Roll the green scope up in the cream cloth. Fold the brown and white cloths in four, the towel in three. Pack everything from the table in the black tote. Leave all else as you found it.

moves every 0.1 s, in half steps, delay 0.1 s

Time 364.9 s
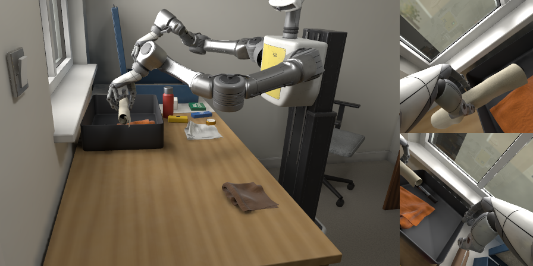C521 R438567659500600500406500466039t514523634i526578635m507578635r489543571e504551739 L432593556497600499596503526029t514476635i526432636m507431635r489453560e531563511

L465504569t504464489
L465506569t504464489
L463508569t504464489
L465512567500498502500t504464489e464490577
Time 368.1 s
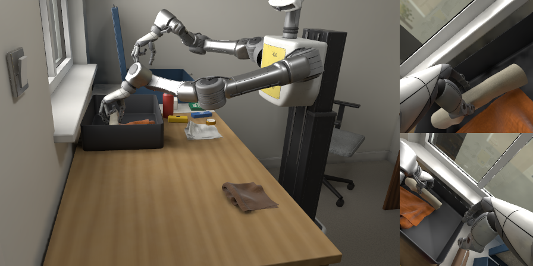C521 R438567659500600500406500466039t514523634i526578635m507578635r489543571e504551739 L415618584496600499596504527029t514476635i526432636m507431635r489453560e519572544

L500506500t504464489
L500508500t504464489
L498508500t504464489
L498508498t504464489
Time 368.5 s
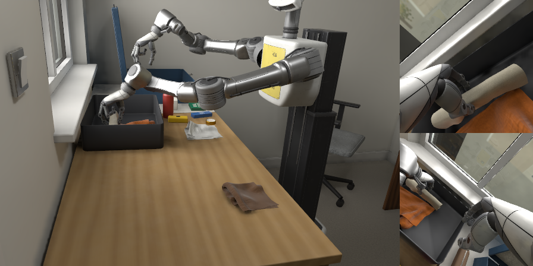C521 R438568659500600500406500466039t514523634i526578635m507578635r489543571e504551739 L414619584496600499596504527029t514476635i526432636m507431635r489453560e518573545

L500508498500500502500t504464489
L502508498t504464489
L502510498t504464489
L502510498t504464489
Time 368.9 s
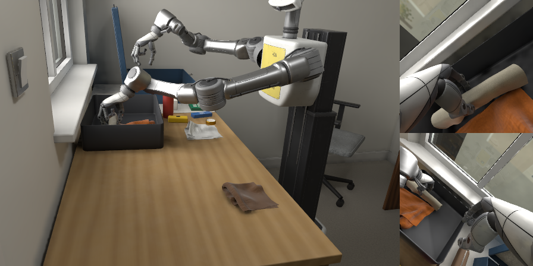C521 R438568659500600500406500466039t514523634i526578635m507578635r489543571e504551739 L414622584496600499596504527029t514476635i526432636m507431635r489453560e519574546

L504510498t504464489
L504508498t504464489
L504508498t504464489
L504508500t504464489
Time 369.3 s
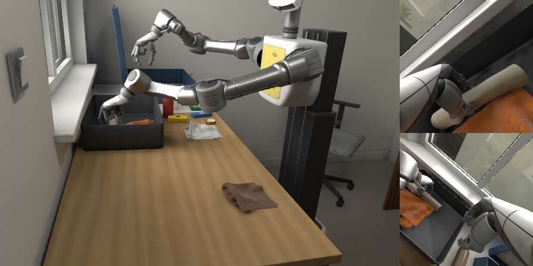C521 R438568659500600500406500466039t514523634i526578635m507578635r489543571e504551739 L414624584496600499596505527029t514476635i526432636m507431635r489453560e519576546

L506508501t504464489
L506508501t504464489e500500504
L508508499t504464489
L510506499t504464489
